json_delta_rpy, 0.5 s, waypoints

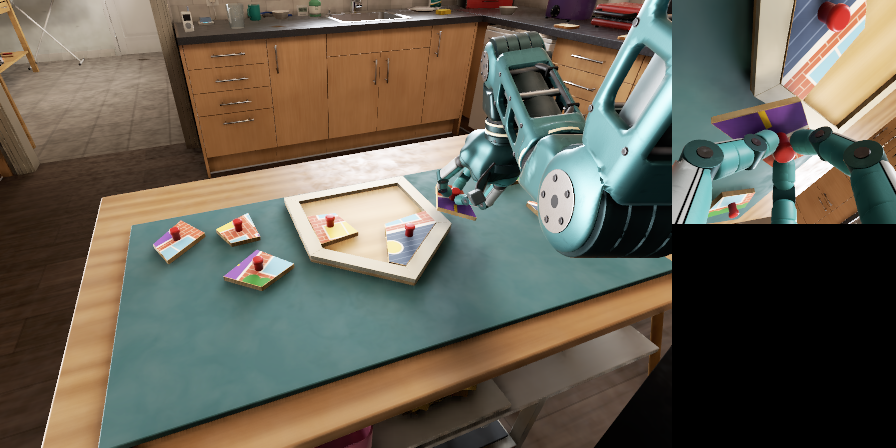R 432 -162 85, 55 -3 -83, 83 14 54, 12, tips 0 -14 152, 13 7 152, -13 7 153. Base. Camera -10 289 436, 74 -35 -58, -44 -90 -1

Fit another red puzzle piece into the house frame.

{"arm": {"position": {"x": 85.2, "y": 30.4, "z": -0.5}, "rotation": {"roll": 10.1, "pitch": 3.0, "yaw": -35.8}, "grip": 0.00, "thumb": {"thumb_x": 0.0, "thumb_y": 10.5, "thumb_z": -5.0}, "index": {"index_x": -12.1, "index_y": -8.0, "index_z": -7.1}, "middle": {"middle_x": 14.0, "middle_y": -9.0, "middle_z": -8.0}}, "base": {"forward": -0.2, "left": 0.0, "turn_left": 0.0}}
